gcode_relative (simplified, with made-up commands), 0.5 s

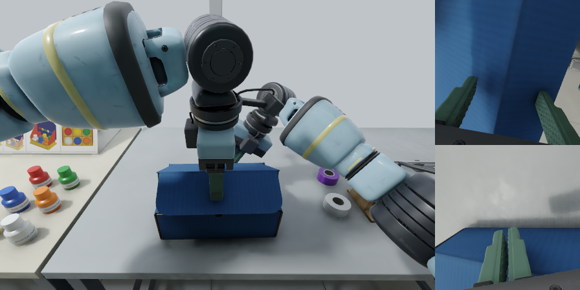R 674 -28 867, 0 51 -86, -2 -86 -51, 5. L 515 2 961, 14 0 -99, -99 0 -14, 70. Base. Head 0 32. Camera 243 0 1197, 85 0 -53, 0 -100 0

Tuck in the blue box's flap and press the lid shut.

T1 G91 G1 X-3.9 Y0.8 Z0.2 A0.0 B0.0 C1.5 S7.3
T2 G91 G1 X28.2 Y-2.3 Z-15.7 A0.1 B2.9 C1.6 S69.8
